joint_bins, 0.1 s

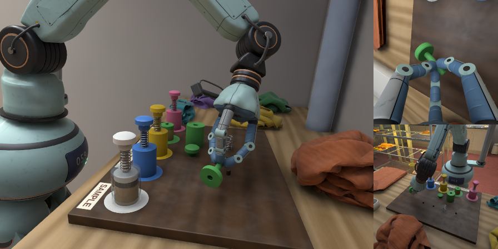R joints 14 37 90 -33 63 -52, 452 -249 89, -30 -45 -84, 46 71 -54, 4, tips 0 -6 144, 10 4 145, -11 5 146. Torso joints 294. Base. Camera 368 -687 297, 3 95 -31, 100 -2 4

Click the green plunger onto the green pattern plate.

133 123 130 140 122 115 0 128 128 128 128 128 128 128 128 128 128 128 128 128
